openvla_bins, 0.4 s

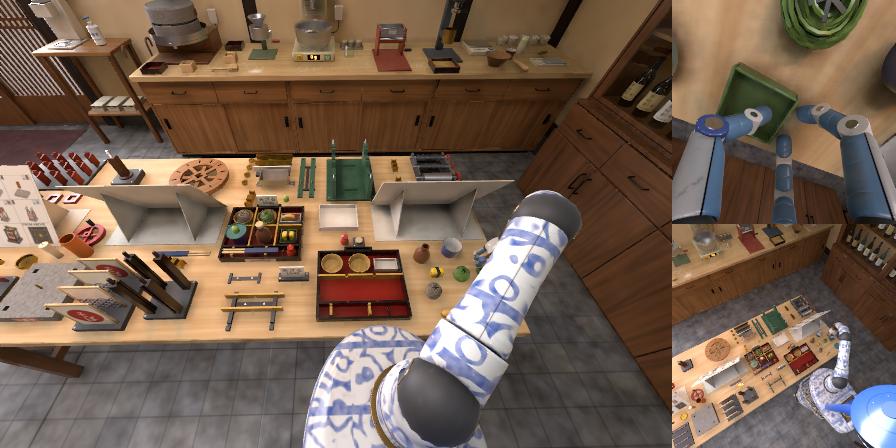R 529 151 919, 0 64 77, 3 -77 64, 30, tips 0 -23 147, 20 12 147, -20 12 146. Base. Camera 825, 0 -63 -77

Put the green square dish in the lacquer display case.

127 128 128 128 128 128 45 128 131 128 126 127 128 130 127 128 128 128 128
